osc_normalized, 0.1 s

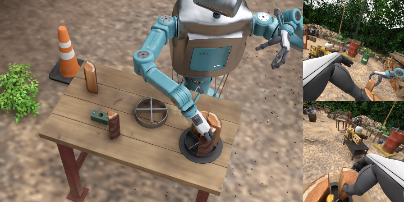R 680 -120 991, -20 38 -91, 94 34 -6, 48, tips 15 14 124, 22 76 125, 4 77 126. L 466 138 1208, 31 -82 -49, -95 -29 -11, 96, tips 15 12 123, 21 -106 124, 4 -106 125. Base. Camera 1598 -474 2391, -61 7 -79, 8 100 3

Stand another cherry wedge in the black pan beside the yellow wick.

[0.009, 0.063, -0.001, 0.002, -0.012, 0.041, 0.30, 0.000, 0.000, 0.000, 0.000, 0.000, 0.000, 0.000, 0.000, 0.000, 0.000, 0.000, 0.000, 0.000, 0.000, 0.000, -1.00, 0.000, 0.000, 0.000, 0.000, 0.000, 0.000, 0.000, 0.000, 0.000, 0.000, 0.000, 0.000]
